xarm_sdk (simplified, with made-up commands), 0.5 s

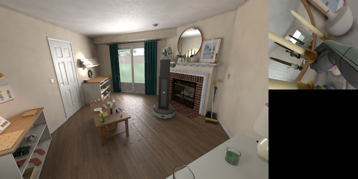R 800 -515 779, 94 -33 -9, -34 -92 -21, 10, tips 17 46 146, 29 77 149, 8 73 148, -14 51 68. Base. Camera -2913 -108 853, 91 29 -29, 29 -95 -4
arm.set_servo_cartesian([799.6, -515.4, 778.6, -113.6, -76.7, -86.2])
arm.set_gripper_position(76)
arm.move_thumb(16.7, 45.5, 146.2)
arm.move_index(29.1, 76.5, 149.4)
arm.move_middle(8.3, 73.3, 148.3)
arm.move_ring(-13.8, 50.8, 68.1)
base.move(0.0, 0.0, 0.0)

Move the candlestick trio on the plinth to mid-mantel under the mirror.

arm.set_servo_cartesian([796.2, -512.7, 784.3, -113.8, -76.9, -86.2])
arm.set_gripper_position(463)
arm.move_thumb(19.4, 14.9, 148.2)
arm.move_index(30.9, 100.0, 149.5)
arm.move_middle(8.1, 96.8, 149.3)
arm.move_ring(-13.3, 48.4, 85.4)
base.move(0.1, 0.0, 0.0)
